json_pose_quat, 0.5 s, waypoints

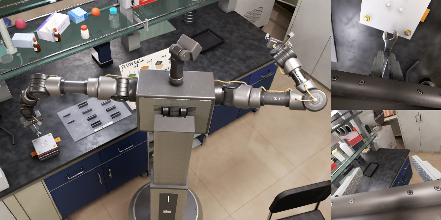R 404 -540 644, 93 -22 -29, -28 -94 -18, 110. L 146 808 116, 5 5 -100, -61 79 1, 13. Base. Camera -1045 56 1710, 65 -1 -76, 3 -100 3
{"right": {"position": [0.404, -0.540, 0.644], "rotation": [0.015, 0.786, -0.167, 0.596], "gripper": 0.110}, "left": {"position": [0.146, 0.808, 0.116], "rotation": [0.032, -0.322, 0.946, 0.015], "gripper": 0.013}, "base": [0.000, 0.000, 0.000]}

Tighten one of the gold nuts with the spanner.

{"left": {"position": [0.129, 0.850, 0.093], "rotation": [0.031, -0.325, 0.945, 0.020], "gripper": 0.000}}
